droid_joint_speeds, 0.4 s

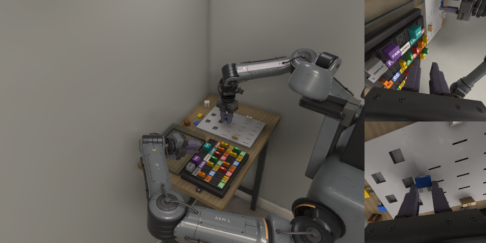R joints 115 29 -125 76 -73 26 44, 594 -267 55, 1 0 -100, -100 0 -1, 28. L joints 100 35 -103 79 -40 62 -39, 538 44 144, -33 -82 -47, -18 -44 88, 22. Torso joints 378. Base. Camera 21 652 948, 53 -55 -64, -76 -65 -7

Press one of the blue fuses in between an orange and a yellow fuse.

[0.18, 0.06, 0.05, 0.46, 0.32, 0.05, -1.17, 0.74, 0.00, 0.00, 0.00, 0.00, 0.00, 0.00, 0.00, 0.77, 0.002, 0.000, 0.000, 0.000]
